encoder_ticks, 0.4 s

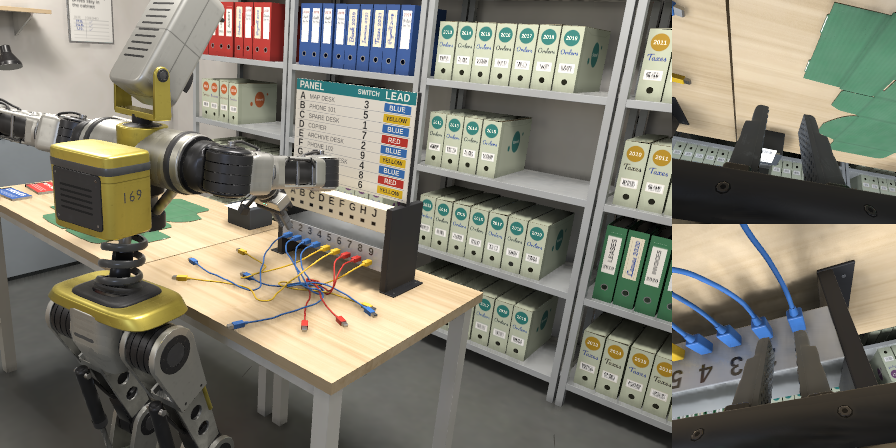R joints 82 10 -99 82 48 -79 94, 557 -13 124, 56 -12 -82, 22 97 1, 20. L joints 72 100 -80 129 76 -53 24, 379 379 185, 49 -9 -87, 18 98 0, 29. Torso joints 442. Base. Camera -805 -940 647, 84 46 -30, 50 -86 7
2983,2159,924,2985,2596,1151,3115,20,2863,3190,1133,3517,2907,1441,2316,29,442,0,0,2048

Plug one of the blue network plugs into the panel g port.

2979,2291,954,3097,2674,1005,3321,20,2864,3190,1134,3517,2908,1440,2316,29,442,0,0,2048
